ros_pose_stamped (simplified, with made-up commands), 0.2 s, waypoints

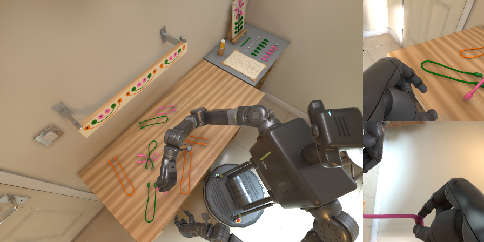R 524 -121 297, 71 21 -68, -5 97 25, 2, tips 14 35 124, 16 59 125, 7 45 63, -10 43 56, -21 42 51. L 481 7 100, 12 -70 -71, -98 -17 0, 17, tips 15 -24 124, 15 -69 125, 6 -43 74, -10 -40 66, -22 -39 59. Base. Camera 461 24 1100, -15 -45 -88, -94 35 -2
right_pose: {position: {x: 0.5245, y: -0.1206, z: 0.2965}, orientation: {x: 0.027, y: 0.915, z: 0.125, w: 0.382}}
right_gripper: {position: 0.0020}
right_thumb: {thumb_x: 0.0138, thumb_y: 0.0349, thumb_z: 0.1242}
right_index: {index_x: 0.0157, index_y: 0.0589, index_z: 0.1254}
right_middle: {middle_x: 0.0066, middle_y: 0.0451, middle_z: 0.0630}
right_ring: {ring_x: -0.0100, ring_y: 0.0427, ring_z: 0.0562}
right_little: {little_x: -0.0215, little_y: 0.0416, little_z: 0.0513}
left_pose: {position: {x: 0.4811, y: 0.0067, z: 0.1005}, orientation: {x: 0.708, y: -0.594, z: 0.292, w: 0.246}}
left_gripper: {position: 0.0174}
left_thumb: {thumb_x: 0.0154, thumb_y: -0.0240, thumb_z: 0.1244}
left_index: {index_x: 0.0153, index_y: -0.0693, index_z: 0.1253}
left_middle: {middle_x: 0.0059, middle_y: -0.0434, middle_z: 0.0744}
left_ring: {ring_x: -0.0103, ring_y: -0.0402, ring_z: 0.0663}
left_little: {little_x: -0.0215, little_y: -0.0395, little_z: 0.0591}
base: {forward: 0.0000, left: 0.0000, turn_left: 0.000}

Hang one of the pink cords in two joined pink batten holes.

right_pose: {position: {x: 0.5245, y: -0.1211, z: 0.3110}, orientation: {x: 0.052, y: 0.915, z: 0.121, w: 0.380}}
right_gripper: {position: 0.0000}
right_thumb: {thumb_x: 0.0148, thumb_y: 0.0440, thumb_z: 0.1214}
right_index: {index_x: 0.0169, index_y: 0.0500, index_z: 0.1228}
right_middle: {middle_x: 0.0066, middle_y: 0.0451, middle_z: 0.0628}
right_ring: {ring_x: -0.0101, ring_y: 0.0425, ring_z: 0.0563}
right_little: {little_x: -0.0210, little_y: 0.0416, little_z: 0.0512}
left_pose: {position: {x: 0.4837, y: -0.0293, z: 0.0785}, orientation: {x: 0.709, y: -0.594, z: 0.292, w: 0.245}}
left_gripper: {position: 0.0173}
left_thumb: {thumb_x: 0.0153, thumb_y: -0.0241, thumb_z: 0.1244}
left_index: {index_x: 0.0151, index_y: -0.0693, index_z: 0.1253}
left_middle: {middle_x: 0.0060, middle_y: -0.0434, middle_z: 0.0746}
left_ring: {ring_x: -0.0104, ring_y: -0.0403, ring_z: 0.0666}
left_little: {little_x: -0.0212, little_y: -0.0395, little_z: 0.0591}
